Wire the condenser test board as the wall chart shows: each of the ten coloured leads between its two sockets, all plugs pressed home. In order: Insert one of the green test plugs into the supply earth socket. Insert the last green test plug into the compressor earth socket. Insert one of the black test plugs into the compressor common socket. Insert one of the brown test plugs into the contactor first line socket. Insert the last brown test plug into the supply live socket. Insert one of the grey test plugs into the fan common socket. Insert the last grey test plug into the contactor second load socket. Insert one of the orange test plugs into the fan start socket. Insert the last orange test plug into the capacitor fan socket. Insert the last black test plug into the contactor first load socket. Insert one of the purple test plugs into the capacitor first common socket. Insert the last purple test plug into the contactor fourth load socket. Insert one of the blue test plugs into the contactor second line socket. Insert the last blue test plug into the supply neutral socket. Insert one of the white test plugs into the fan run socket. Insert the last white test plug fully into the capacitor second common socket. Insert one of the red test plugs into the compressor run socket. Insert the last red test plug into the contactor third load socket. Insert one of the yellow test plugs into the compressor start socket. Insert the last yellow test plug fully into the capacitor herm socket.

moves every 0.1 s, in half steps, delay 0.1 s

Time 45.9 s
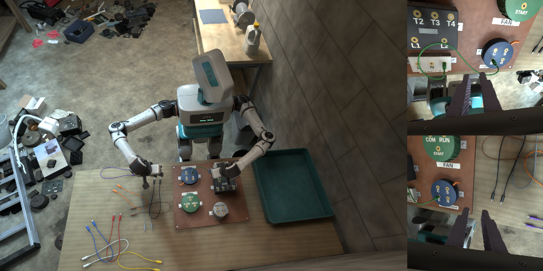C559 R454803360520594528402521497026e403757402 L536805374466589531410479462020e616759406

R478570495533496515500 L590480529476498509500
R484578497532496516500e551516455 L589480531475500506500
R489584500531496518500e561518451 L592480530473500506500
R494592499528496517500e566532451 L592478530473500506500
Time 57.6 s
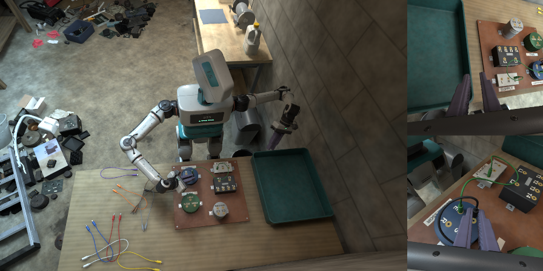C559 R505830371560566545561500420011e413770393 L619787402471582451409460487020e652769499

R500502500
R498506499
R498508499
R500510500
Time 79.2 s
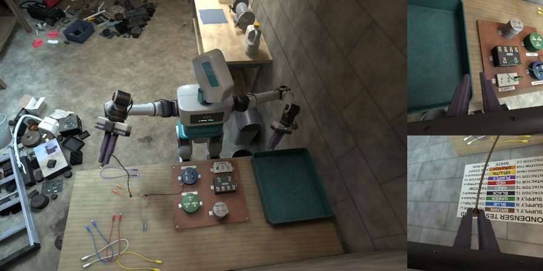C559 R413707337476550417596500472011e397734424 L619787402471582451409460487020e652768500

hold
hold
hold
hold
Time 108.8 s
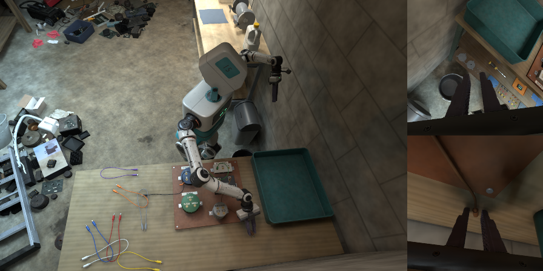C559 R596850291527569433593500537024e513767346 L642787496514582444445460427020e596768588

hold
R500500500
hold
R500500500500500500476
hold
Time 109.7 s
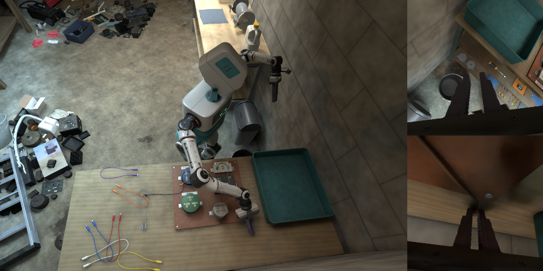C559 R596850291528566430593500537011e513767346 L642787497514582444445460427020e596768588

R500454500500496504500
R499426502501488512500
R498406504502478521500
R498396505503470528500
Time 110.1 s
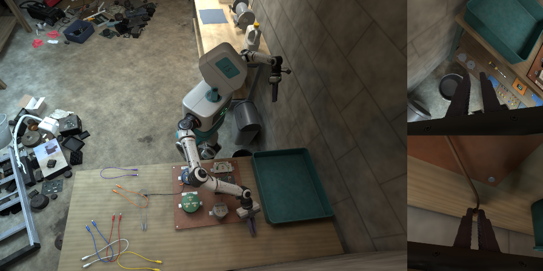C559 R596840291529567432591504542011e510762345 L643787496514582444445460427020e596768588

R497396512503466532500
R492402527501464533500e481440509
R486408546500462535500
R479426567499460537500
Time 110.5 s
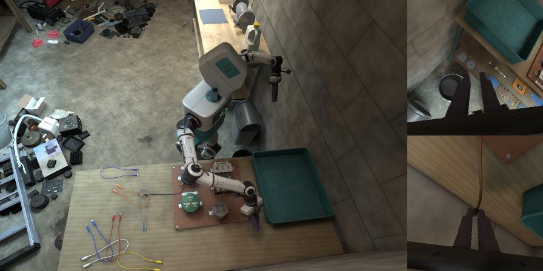C559 R595818295529574440574522563011e504749346 L642787496514582445445460427020e596768588

R474448587499458537500
R471470599499456537500
R469484604498456539500
R468494606497454540500e497470512
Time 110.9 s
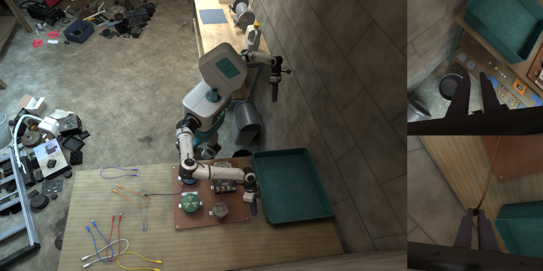C559 R590805313526581448542539582011e498740348 L642787496514582444445460427020e596768588

R470498607497454540500e505468513
R470502607495452540500e511472514
R468502606495452540500e519472515
R468502606495452541500e529470518
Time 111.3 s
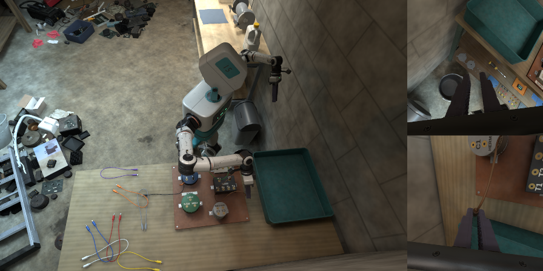C559 R582804340518586453491549587011e498732352 L642787497514582445445460427020e596768588

R470502607495450541500e539470522
R470506607495450541500e547470527
R470506607494450543500
R471512605494450543500
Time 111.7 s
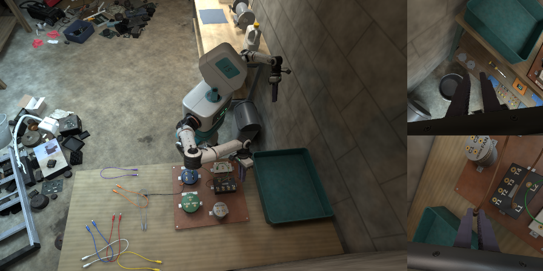C559 R575804363509588454445543572011e508725358 L642787496514582445445460427020e596768588

R471522603492450542500
R473540595492450542500
R476558583491450544500
R482574564492454542500e600522551
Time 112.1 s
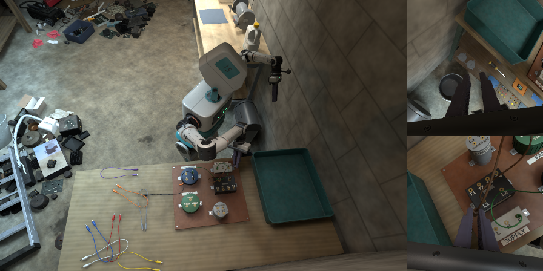C559 R569809383500586450415526545011e522723365 L642787497514582445445460427020e596768588

R489584543494460537500e590536544
R494578524497472527500
R496564509499484513500
R498546504
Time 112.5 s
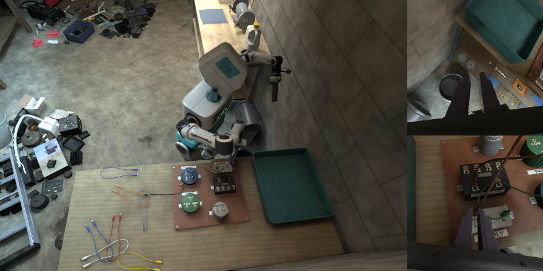C559 R566826393491582443401501517011e542730375 L643787497514582445445460427020e596768588

R499528502500498500500
R502514501
R502506501
hold
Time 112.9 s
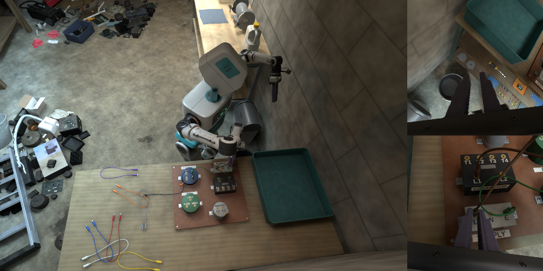C559 R566833393492582443401500514011e546735376 L642787497514582445445460427020e596768588

hold
hold
hold
hold
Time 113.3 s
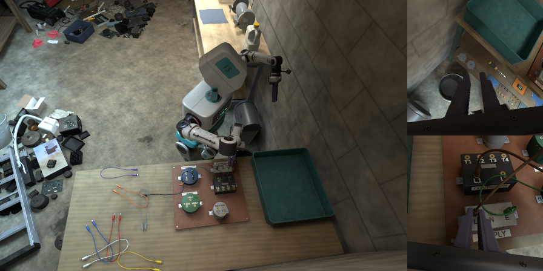C559 R566833394492582443401500514011e546735376 L642787497514582444445460427020e596768588

hold
hold
hold
hold
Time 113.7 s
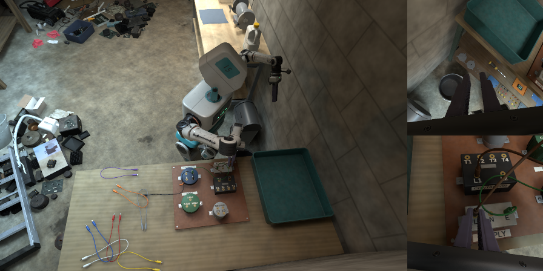C559 R566833394492582443401500514011e546735376 L642787497514582444445460427020e596768588

hold
hold
hold
hold
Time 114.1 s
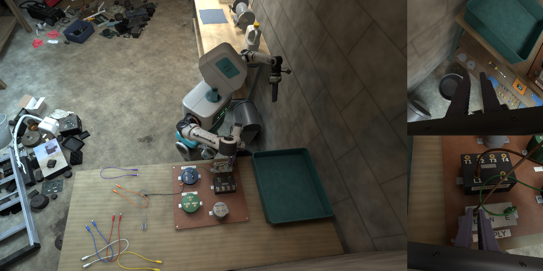C559 R566833394492582443401500514011e546735376 L642787497514582444445460427020e596768588

hold
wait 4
R498504499
R496508498500502500500
R496510498
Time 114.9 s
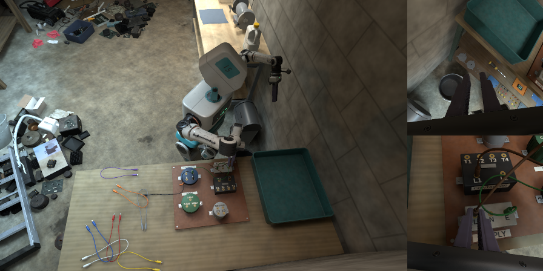C559 R565834393492582443401500514011e546735376 L642787497514582444445460427020e596768588

R498510499
R500512500
R500512500
R500510500
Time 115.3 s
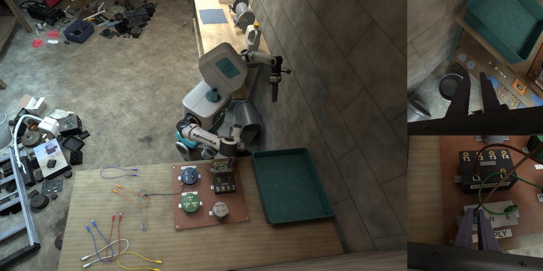C559 R565836393491582443401500515011e547737376 L642787497514582444445460427020e596768588

R500510500
R499512502
R499514502
R501516503
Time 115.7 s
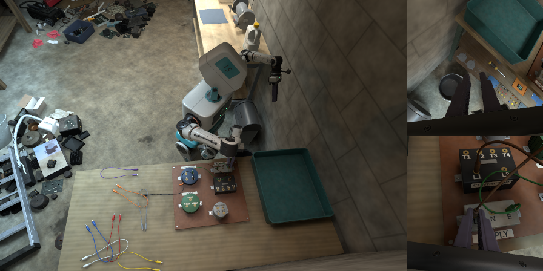C559 R565838393491581442401500515011e548738376 L642787497514582444445460427020e596768588

R500516504
R500520504
R500524504
R499520506
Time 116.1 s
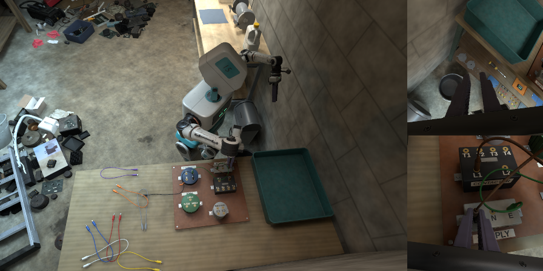C559 R565839393491580441401500515011e549739377 L642787497514582444445460427020e596768588

R501524507
R501530507
R501500498500500500500
hold
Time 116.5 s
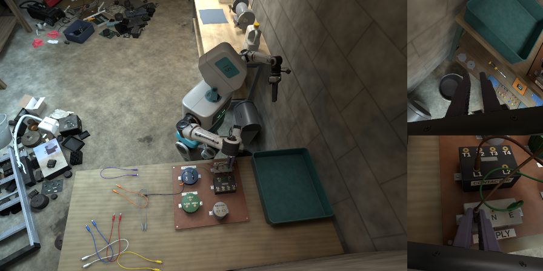C559 R565840393491579440401500515011e551740378 L642787497514582444445460427020e596768588

hold
hold
hold
hold
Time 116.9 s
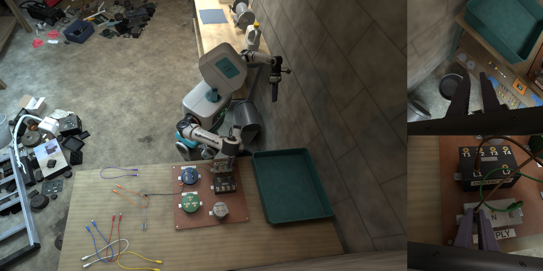C559 R565840393491580441401500515011e550740378 L643787496514582444445460427020e596768588

hold
hold
R500500500500500500500
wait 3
R500500500500500500510
R500500500500500500509
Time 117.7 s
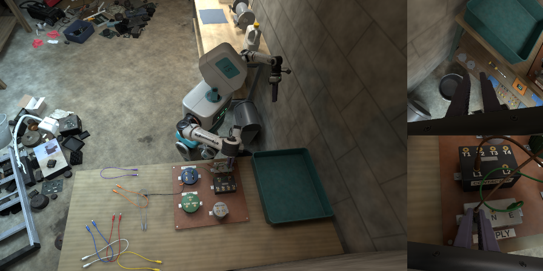C559 R565840393491580441401500515011e550740378 L642787497514582444445460427020e596768588

hold
hold
hold
R502484510498500499500
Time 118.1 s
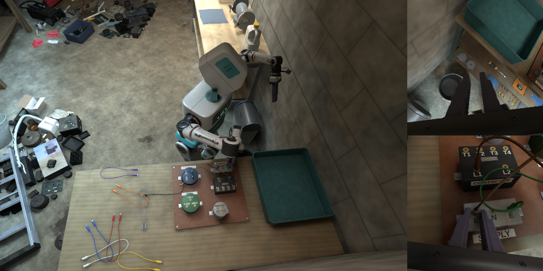C559 R565840393491580441401500515020e550740378 L642787497514582444445460427020e596768588

R505464524
R507448538
R508438545
R507432549
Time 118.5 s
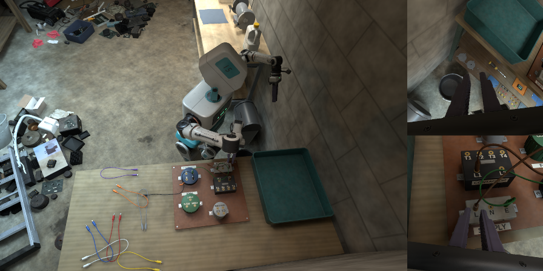C559 R566831400492580440401501515020e550736381 L642787497514582445445460427020e596768588

R507432549
R506428540
R504422526e478450521
R501430512e469440521
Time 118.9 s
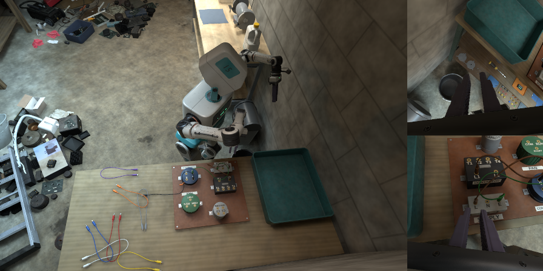C559 R568813410492580440401501515020e548725388 L643787496514582445445460427020e596768588

R500444500e468454512
R499466497
R499488497
hold
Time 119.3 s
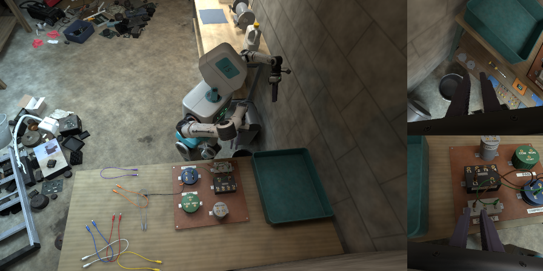C559 R568804410492580440401500515020e543719389 L642787496514582444445460427020e596768588

hold
hold
B500500496
B500500489
B500500480
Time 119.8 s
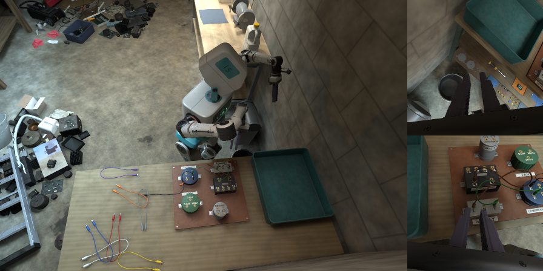C559 R567804409491580440401500516020e543719389 L643787495514582444444460427020e596768588

B500500470
L501500498 B500500461
B500500454
R498500499 L499500497 B500500447
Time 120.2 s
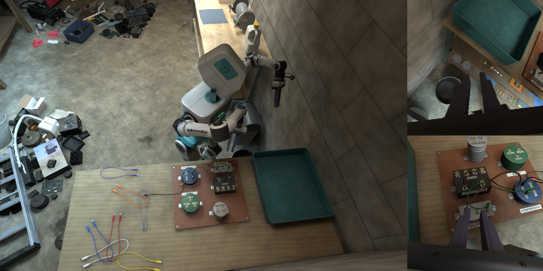C559 R558804404484580442404500528020e532719386 L644787480507582443436460435020e610768577

B500500440
B500500434
B500500429
B500500426
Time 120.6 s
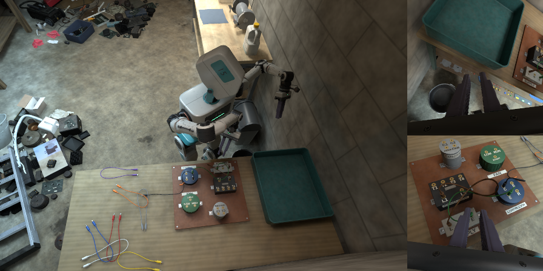C559 R545804398474580446410500544020e518719385 L642787458497582443425460447020e624768562

B500500423
R498500499 L500500500 B500500422
B500500421
B500500422
